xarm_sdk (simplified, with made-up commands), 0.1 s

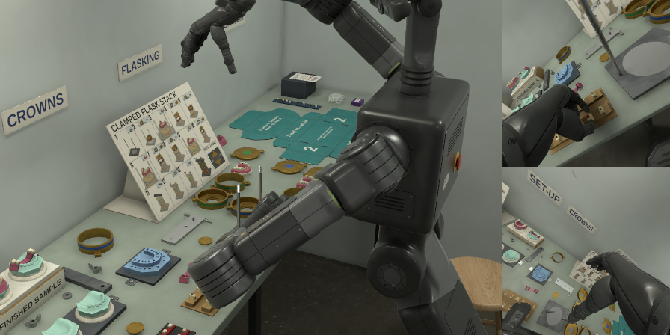R 431 73 510, 0 0 -100, 100 0 0, 96, tips 15 -12 123, 21 106 124, 4 106 125, -13 107 122, -28 104 102. L 344 122 28, 0 0 -100, -100 2 0, 12, tips 15 -28 124, 15 -66 125, 6 -44 75, -10 -40 66, -21 -39 59. Base. Camera -288 1313 944, 40 -81 -43, -90 -44 0
right.set_servo_cartesian([431.3, 73.4, 510.4, -179.9, 0.3, 89.9])
right.set_gripper_position(850)
right.move_thumb(14.9, -12.0, 123.1)
right.move_index(21.1, 105.6, 124.2)
right.move_middle(3.9, 106.3, 125.3)
right.move_ring(-12.6, 106.7, 121.6)
right.move_little(-28.2, 104.4, 102.2)
left.set_servo_cartesian([343.8, 122.4, 27.7, -179.9, 0.0, -90.9])
left.set_gripper_position(103)
left.move_thumb(15.4, -27.9, 124.3)
left.move_index(15.4, -65.5, 125.2)
left.move_middle(6.3, -43.5, 74.8)
left.move_ring(-10.2, -40.2, 66.0)
left.move_little(-21.0, -38.7, 59.3)
base.move(0.0, 0.0, 0.0)

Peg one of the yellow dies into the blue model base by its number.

right.set_servo_cartesian([431.3, 73.7, 510.4, -179.9, 0.3, 89.9])
left.set_servo_cartesian([343.6, 122.6, 27.7, -179.9, 0.0, -90.9])
left.set_gripper_position(67)
left.move_thumb(15.4, -32.9, 124.3)
left.move_index(15.4, -61.5, 125.2)
left.move_ring(-10.3, -40.3, 66.0)
left.move_little(-20.7, -38.6, 59.3)
base.move(-0.1, 0.0, 0.0)
